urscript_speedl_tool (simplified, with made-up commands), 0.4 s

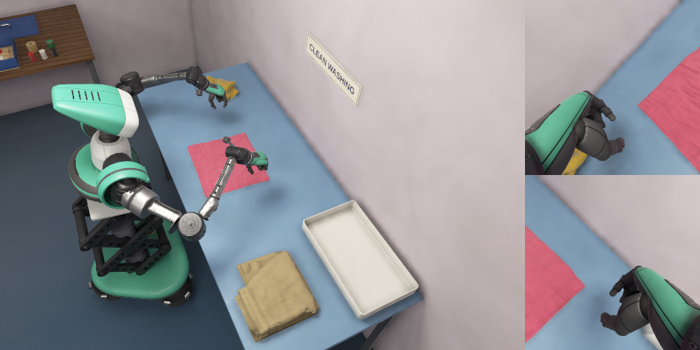R 5 1339 1130, 4 100 3, 82 -5 58, 20, tips 15 23 124, 15 71 126, 7 43 74, -10 41 66, -22 39 59. L -188 1342 1546, 5 100 1, -98 5 -20, 19, tips 15 -23 124, 16 -71 126, 6 -43 75, -10 -41 66, -22 -39 59. Base. Camera 2320, 2 77 63, 100 -2 0

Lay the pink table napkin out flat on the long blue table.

right: speedl(in_tool([-0.005, 0.011, -0.007, 0.00, 0.00, 0.00]), a=5)
right: rq_move(203)
right: set_thumb([0.000, 0.000, 0.000])
right: set_index([0.000, 0.000, 0.000])
right: set_middle([0.000, 0.000, 0.000])
right: set_ring([0.000, 0.000, 0.000])
right: set_little([0.000, 0.000, 0.000])
left: speedl(in_tool([-0.004, -0.013, -0.009, 0.01, -0.01, -0.08]), a=5)
left: rq_move(203)
left: set_thumb([0.000, 0.000, 0.000])
left: set_index([0.000, 0.000, 0.000])
left: set_middle([0.000, 0.000, 0.000])
left: set_ring([0.000, 0.000, 0.000])
left: set_little([0.000, 0.000, 0.000])
set_base([0.000, 0.000, 0.000])
